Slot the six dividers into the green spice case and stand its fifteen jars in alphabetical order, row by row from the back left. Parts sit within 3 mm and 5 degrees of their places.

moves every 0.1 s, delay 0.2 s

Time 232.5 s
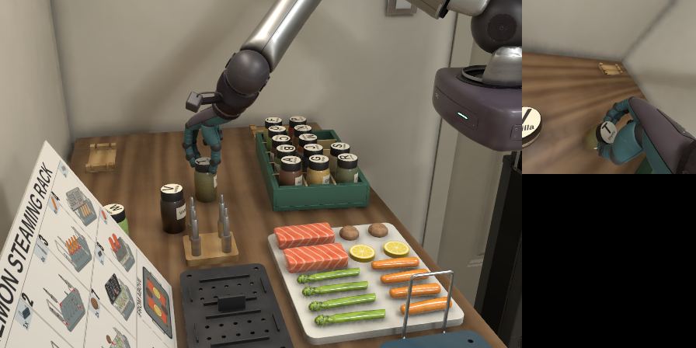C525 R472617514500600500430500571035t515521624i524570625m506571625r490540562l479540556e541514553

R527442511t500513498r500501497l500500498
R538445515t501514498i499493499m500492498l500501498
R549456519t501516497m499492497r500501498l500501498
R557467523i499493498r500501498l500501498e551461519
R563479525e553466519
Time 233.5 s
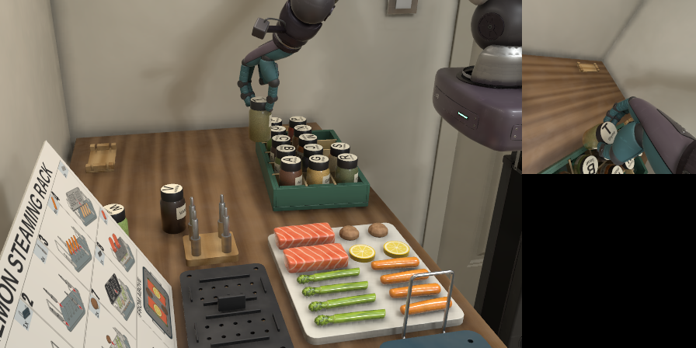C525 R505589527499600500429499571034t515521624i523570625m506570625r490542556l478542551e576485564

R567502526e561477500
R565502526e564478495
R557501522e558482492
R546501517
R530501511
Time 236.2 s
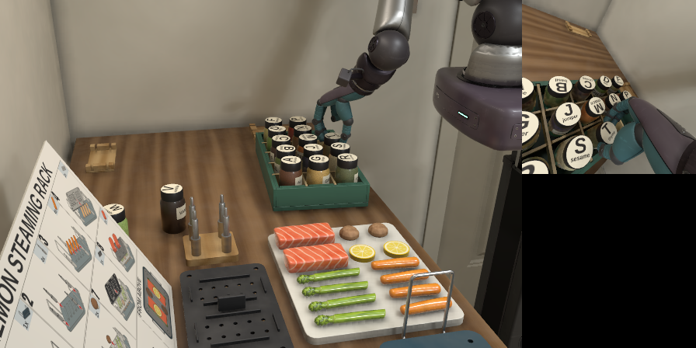C525 R540615542501600500430501571036t515520625i524570625m506570625r489543556l478542551e579498580

R500483498t501491500i500512500m500512500r500499502l500499501
R496472496r501497503l501497503
R481471486t500495500m500507500r500498506l500499504e506475480
R464477473t500499500r500499504l501499503e483489480
R450488463l500501504e460506481
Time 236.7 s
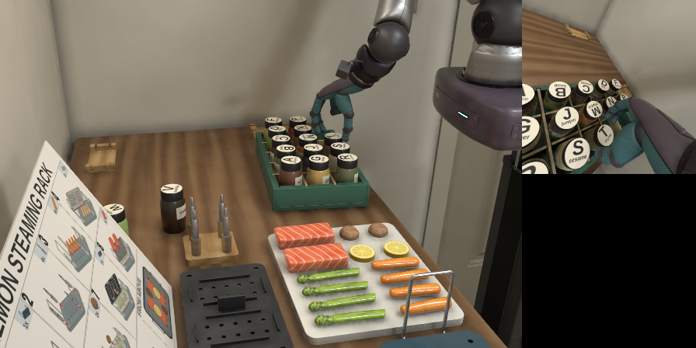C525 R539609541501600500430501571057t515511625i524582625m506582625r490540559l478540554e583491576

R443495458t500501500r500500502l501499504e448515479
R442499456l501499504e445520477
R442501455500500501500r500500502e446523475
R442501455r500500502e449524473
R441502455r500500502e452525471
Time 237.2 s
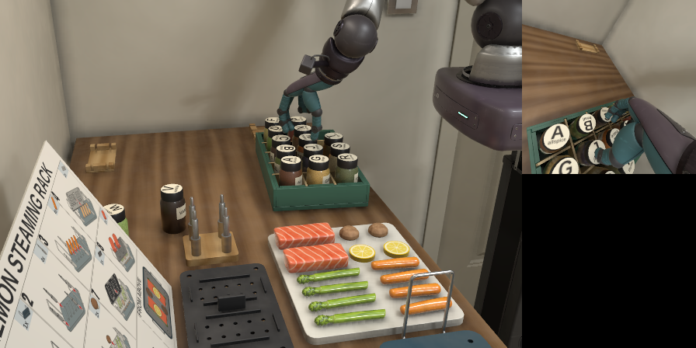C525 R517606525501600500430501571056t515511625i524582625m506583625r490540563l479539559e564495568

R441501456r500500502e456525469
R441502456e458526467
R442501456
R442501456
R442502456
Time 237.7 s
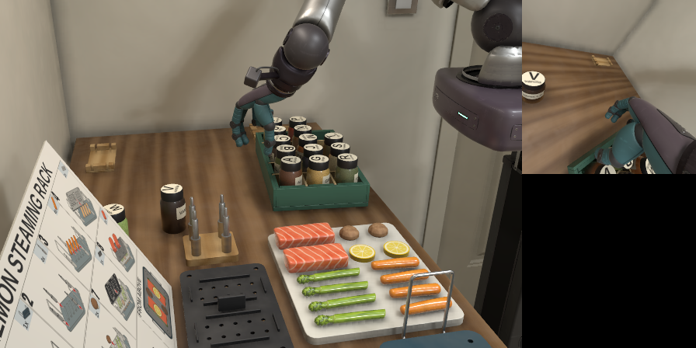C525 R493607508501600500430501571056t515511625i524582625m506583625r490540566l479539559e547505555

R442502456
R442503457e471531457
R444504458500500502500e473534457
R453509465e478532462
R464512474
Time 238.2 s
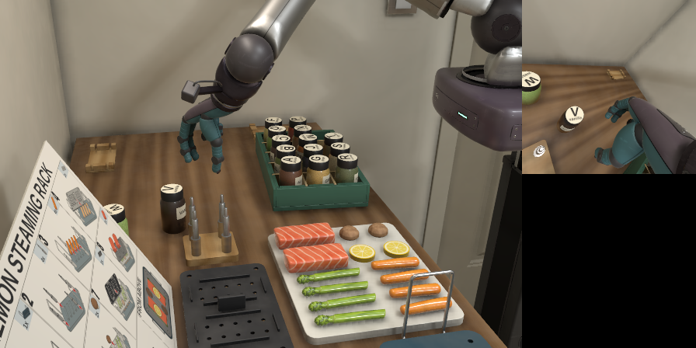C525 R469608490501600500430501571056t515511625i524582625m506583625r490540566l479539559e534517539

R479510485
R490506493
hold
hold
hold
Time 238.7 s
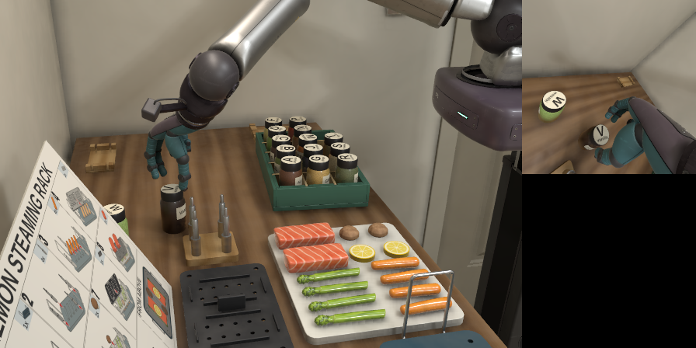C525 R460611483500600500430500571056t515511625i524582625m506583625r490540566l479539559e530524530

hold
hold
hold
R501498502
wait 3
R501507501t500505500i500495500m500495500
R501514501
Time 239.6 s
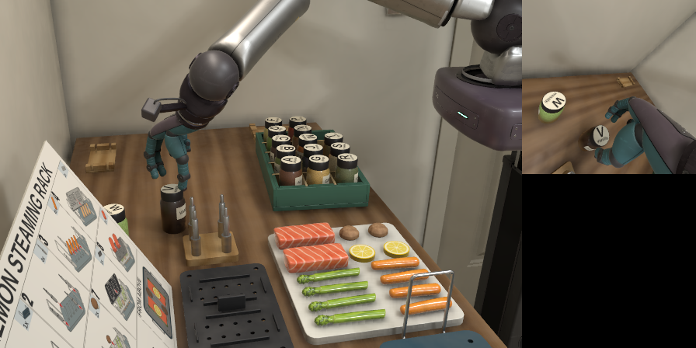C525 R460611483500600500430500571056t515511625i524582625m506583625r490540566l479539559e530523531

R501519501i500495500m501495500
R501518501t500504500i500495500m501495500
R501513501t500504500i500495500m500495500
Rt500504500i500495500m500495500
Rt500504500i500495500m500495500
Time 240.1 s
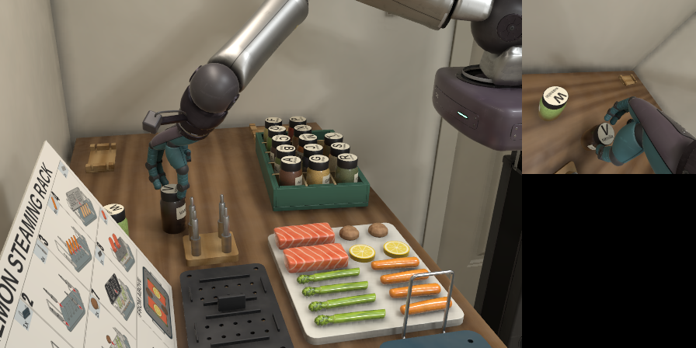C525 R460617483500600500430500571042t515518625i524574625m507575625r490540566l479539559e529527530

Rt500500499i500495500m500495500
R501500501i500501500m500498500
Rt500507499i500498499m500498499
Rt501515498i499496499m500497498r500500497l500500498
Rt501516498i499494499m500495499l501500497
R501497501i499494499m500494498r500500497
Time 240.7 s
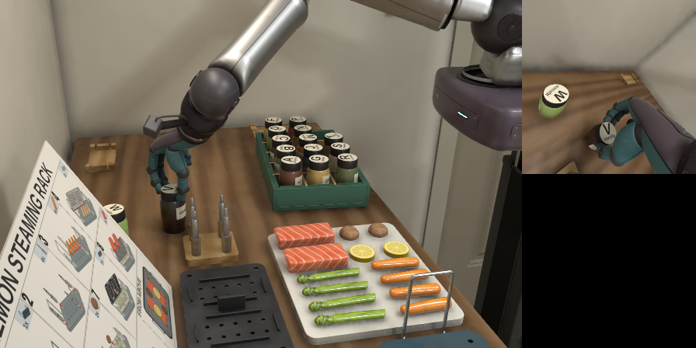C525 R460618483500600500430500571035t515520624i524571625m506571625r490540565l479539559e529527530

R501487501i499492498m500493498r500500497l501501497
R503473502
R507455506499500500500t500514497r500500497l500500498
R513444512t500515497r500501497l500500498
R521441520t500516497m499493498l500500498
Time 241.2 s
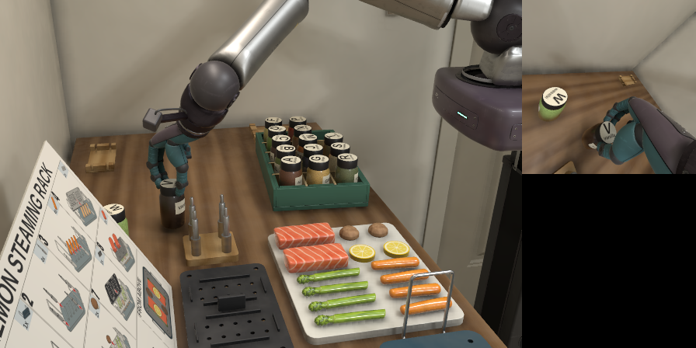C525 R460612484500600500430500571034t516521624i523570625m507570625r490540560l479540555e530523531

R530445528r500501498l500501498e526459533
R539455536r500501498l500501498
R545466541500501499500
R549477545
R552487547r500501499l500501499
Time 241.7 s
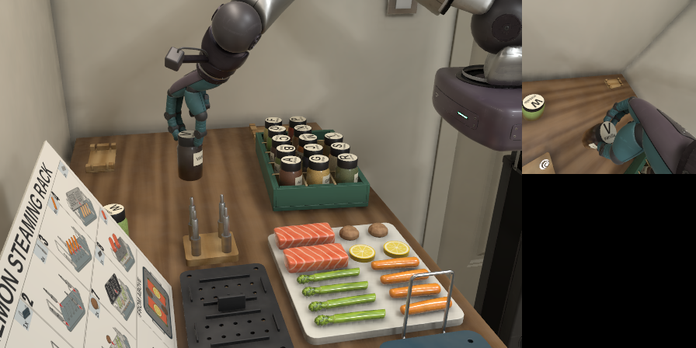C525 R472592495499600499430500571034t515521624i523570625m506571625r490541557l478541552e541506544

R553494548e541474539
R554498549500501500500e543477537
R554500549e546478535
R554501549500502500500e548478531
R554501548e551479528
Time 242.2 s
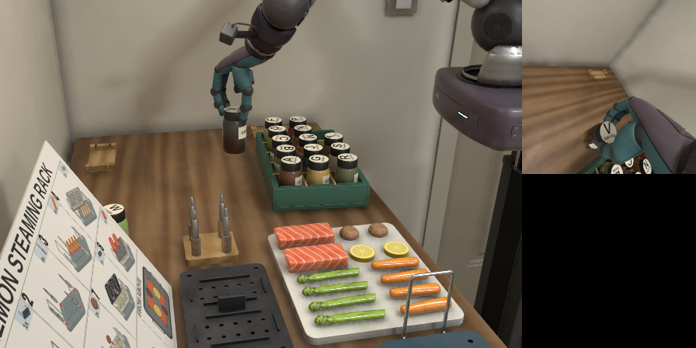C525 R492589513499600499431500572034t515521624i523570625m506571625r490542556l478542551e558495560

R554501548e555480525
R554501548500501499500e559480523
R554500548e563481518
R554500548500501499500e566482514
R554501548e569484511
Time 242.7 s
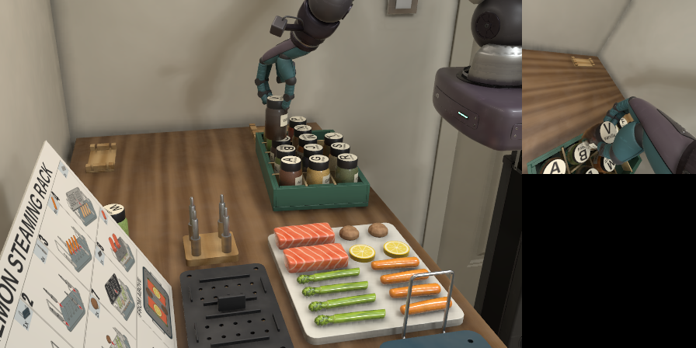C525 R513589533500600499432500573034t515521624i523570625m506571625r490542556l478542551e580487570

R553501547500501500500e571486507
R552501546e572488502
R546501540501501500500e564491498
R537500531
R524500519500501499500
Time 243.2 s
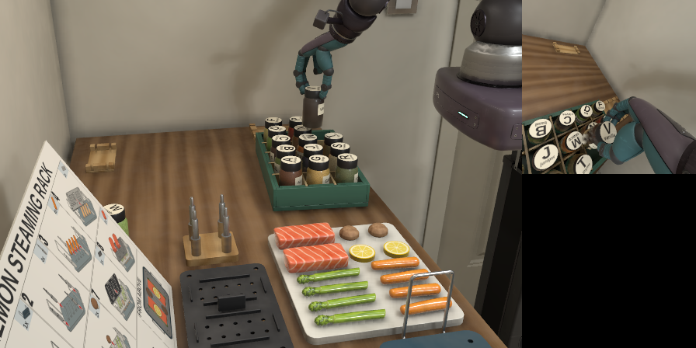C525 R533590551500600500433500574034t515521624i523570625m506571625r490542556l478542551e608481573

hold
hold
hold
hold
hold
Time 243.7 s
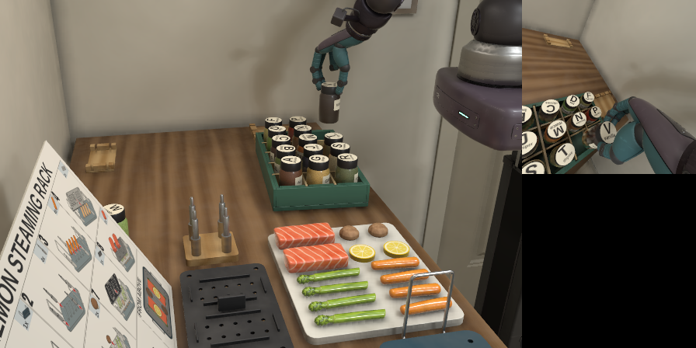C525 R539590556501600499433501575034t515521624i523570625m506571625r490542556l478542551e616480572

hold
hold
R500500500
hold
hold
R500500500
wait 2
R500510499
R499522499501500499500
R499538499e462530531
R499549500e454543538
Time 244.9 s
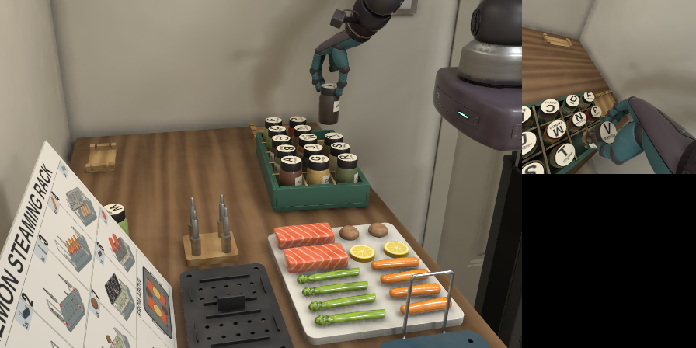C525 R539593556501600500434501575034t515521624i523570625m506571625r490542556l478542551e613482574

R500551499e455549538
R500547499e461548532
R501536498
R501525499
R501513499
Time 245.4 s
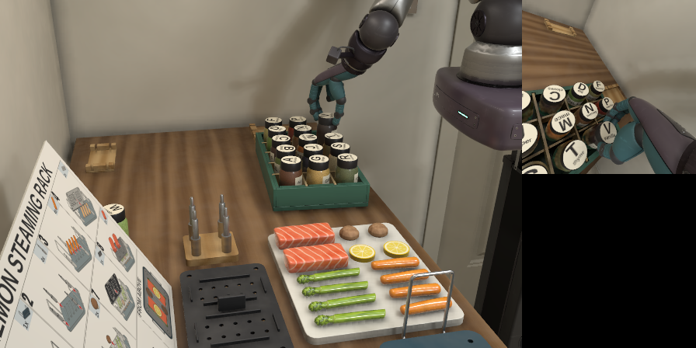C525 R538611556502600500433501575034t515521625i523570625m506571625r490542556l478542551e598499588

R501506499
hold
hold
hold
hold
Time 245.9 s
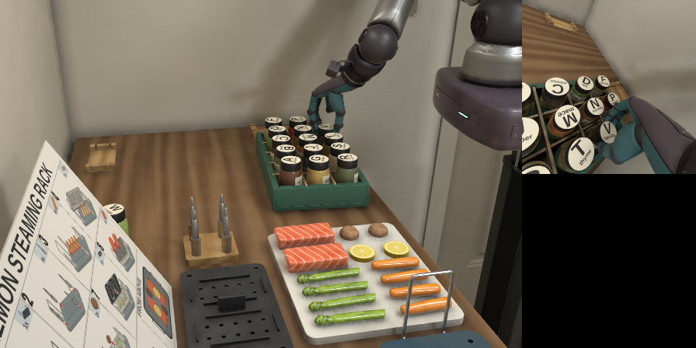C525 R538615556501600500433501575035t515521625i524571625m506571625r490542556l478542551e595502589

hold
R500500500t500508499i500496500m500496499
Rt500501500i500499500m500499500
R500498500t500498500i500502500m500502500
R501494500t500496500i500505500m500505500
R501482499t500491500i500511500m500511500r500499502l500499501
R498470497501499500500m500510500r500497503l501497503e517470482
R486467485500495500500r500499506l501498505e506470479
R471471472500490500500t500499500r500499504e488480481
R457482459500485500500r500500503l500500502e466494486
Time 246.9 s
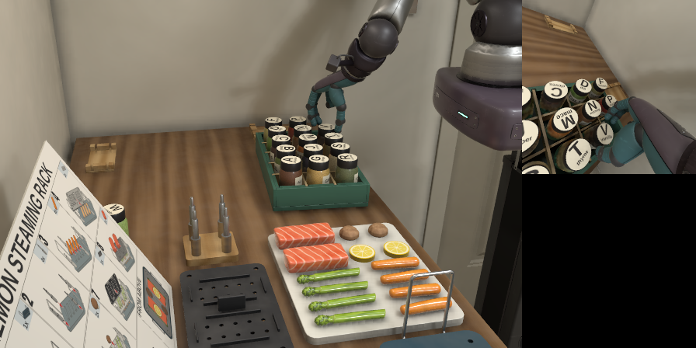C525 R538609556502600501433500574055t515512625i524581625m506582625r490540558l478539553e598495585

R449491453500482500500r500500502l500500502e453506489
R446499449500481500500r500500502e446514491
R445502448499480500500m501500500r500500502e445519490
R445504448499480501500r500500502l500500502e446521488
R445505448499480501500e448521485
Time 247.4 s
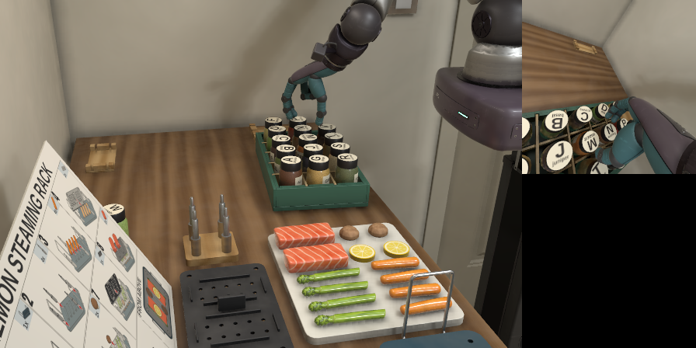C525 R520603540502600501419501559056t515511625i524582625m506583625r491540563l478539557e581496580

R445505448500480501500r500500502e450522482
R446505448500480501500l501500501e453522480
R446504448500480501500e456522478
R446504448499480501500e458523477
R446504449499480501500e460523475
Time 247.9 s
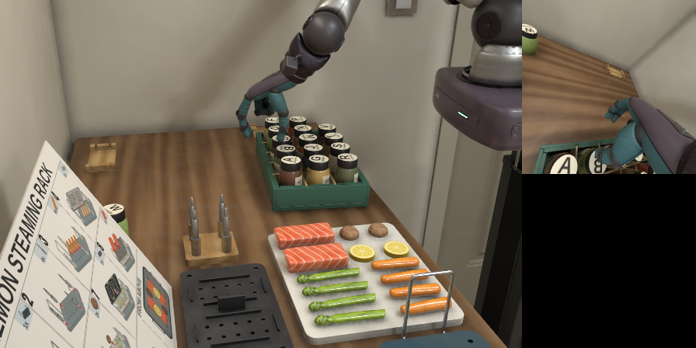C525 R498606519501600501406501534056t515511625i524582625m507583625r491540566l479539559e561505573

R445505449499480501500e461524473
R445505449500480501500e462527471
R445505449500479501500
R446504449500479501500
R446504449499480501500
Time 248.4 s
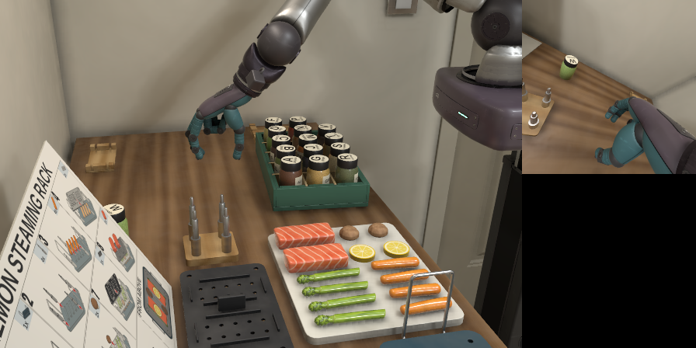C525 R476608499501600501400501508056t515511625i524582625m507583625r491540566l479539559e546514562

R446504449499480501500e468534463
R445504449499480501500e470539462
R445504450499480501500
R446504451499481501500
R454504458499483501500
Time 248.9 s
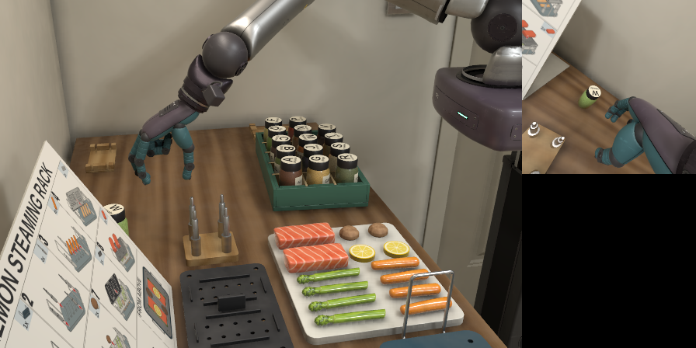C525 R454610478501600501402501479056t515511625i524582625m507583625r491540566l479539559e533528547

R463503466499486501500
R477502479
hold
hold
hold
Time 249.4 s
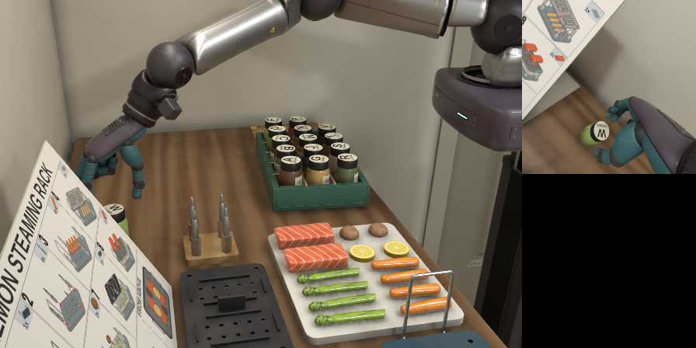C525 R438611464500600500408500460056t515511625i524582625m507583625r491540566l479539559e527540534

hold
R501499501500500500500
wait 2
R501506500t500504500i500495500m500495500
R502513500
R502518500i500495500m500495500
R501517501t500504500i500495500m500495500
